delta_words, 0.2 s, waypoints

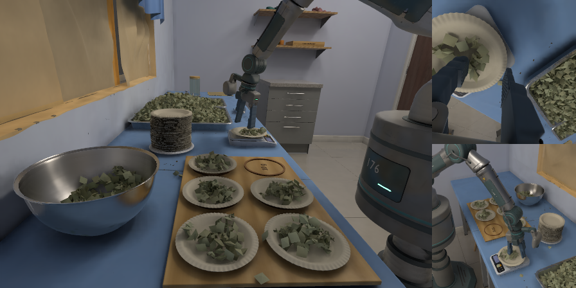R 111 257 1057, -17 97 17, -64 -24 73, 64. Base. Camera 342, 1 33 94, 100 -3 0

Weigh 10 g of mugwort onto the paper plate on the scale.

R right 6 up 11 near 8 tipaway 0 close 25 B500500500
